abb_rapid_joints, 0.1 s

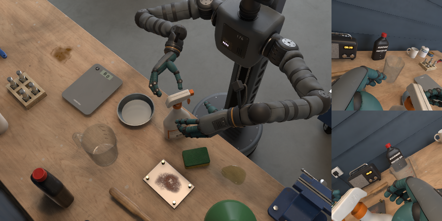R joints 74 45 -56 133 -144 74 -47, 474 -14 209, 42 83 -37, 89 -45 0, 62, tips 15 8 125, 21 85 125, 4 85 125, -12 85 122, -27 88 109. L joints 112 56 -88 82 128 -58 35, 514 129 258, -12 -78 -62, -99 15 0, 96, tips 15 12 123, 21 -106 124, 4 -106 125, -13 -107 122, -28 -104 102. Torso joints 644. Camera 957 468 1232, -35 -37 -86, -69 72 -3
T_ROB_R: MoveAbsJ [74.1,44.7,-55.5,132.8,-144.4,73.5,-46.7], vmax, fine, tool0;
T_ROB_R: g_MoveTo 61.7;
T_ROB_R: Set_thumb [15.2,8.4,124.6];
T_ROB_R: Set_index [21.0,85.2,125.4];
T_ROB_R: Set_middle [4.1,85.1,125.2];
T_ROB_R: Set_ring [-12.4,85.3,121.7];
T_ROB_R: Set_little [-27.4,88.0,109.3];
T_ROB_L: MoveAbsJ [112.2,56.2,-87.7,82.0,127.6,-57.6,35.0], vmax, fine, tool0;
T_ROB_L: g_MoveTo 96.0;
T_ROB_L: Set_thumb [15.0,12.0,123.1];
T_ROB_L: Set_index [21.1,-105.7,124.2];
T_ROB_L: Set_middle [4.0,-106.2,125.3];
T_ROB_L: Set_ring [-12.5,-106.9,121.5];
T_ROB_L: Set_little [-28.1,-104.4,102.2];
Set_torso [644.2];

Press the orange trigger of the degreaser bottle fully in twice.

T_ROB_R: MoveAbsJ [73.7,38.1,-58.8,128.6,-149.8,74.5,-45.8], vmax, fine, tool0;
T_ROB_R: g_MoveTo 52.0;
T_ROB_R: Set_thumb [15.2,10.4,124.5];
T_ROB_R: Set_index [21.0,84.2,125.4];
T_ROB_R: Set_middle [4.1,84.1,125.2];
T_ROB_R: Set_ring [-12.4,82.8,121.7];
T_ROB_R: Set_little [-27.0,85.1,109.5];
T_ROB_L: MoveAbsJ [112.3,55.9,-91.6,88.3,125.8,-50.6,38.7], vmax, fine, tool0;
